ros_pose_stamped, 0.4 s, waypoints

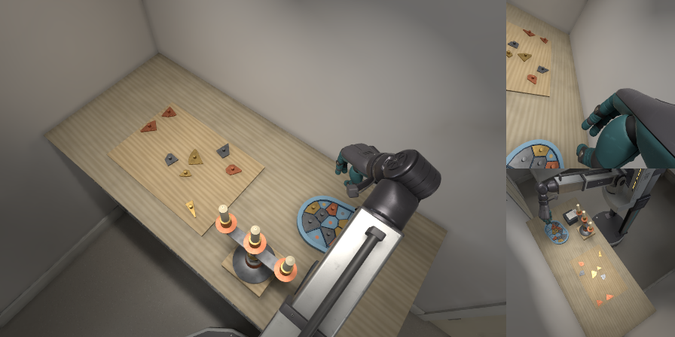R 703 194 324, 0 0 -100, 47 89 0, 20, tips 15 30 122, 24 65 123, 7 64 123, -9 31 79, -18 32 70. Base. Camera 303 96 971, 33 36 -87, 74 -67 1
pose: {position: {x: 0.7035, y: 0.1942, z: 0.3239}, orientation: {x: -0.240, y: -0.971, z: 0.000, w: 0.002}}
gripper: {position: 0.0196}
thumb: {thumb_x: 0.0148, thumb_y: 0.0299, thumb_z: 0.1220}
index: {index_x: 0.0239, index_y: 0.0647, index_z: 0.1230}
middle: {middle_x: 0.0067, middle_y: 0.0644, middle_z: 0.1230}
ring: {ring_x: -0.0088, ring_y: 0.0313, ring_z: 0.0786}
little: {little_x: -0.0183, little_y: 0.0322, little_z: 0.0704}
base: {forward: 0.0000, left: 0.0000, turn_left: 0.000}

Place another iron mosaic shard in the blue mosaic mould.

pose: {position: {x: 0.7160, y: 0.3404, z: 0.3316}, orientation: {x: -0.364, y: -0.932, z: -0.003, w: 0.000}}
gripper: {position: 0.0194}
thumb: {thumb_x: 0.0149, thumb_y: 0.0298, thumb_z: 0.1218}
middle: {middle_x: 0.0067, middle_y: 0.0637, middle_z: 0.1226}
ring: {ring_x: -0.0088, ring_y: 0.0312, ring_z: 0.0782}
little: {little_x: -0.0178, little_y: 0.0324, little_z: 0.0706}
base: {forward: 0.0000, left: -0.0002, turn_left: 0.000}
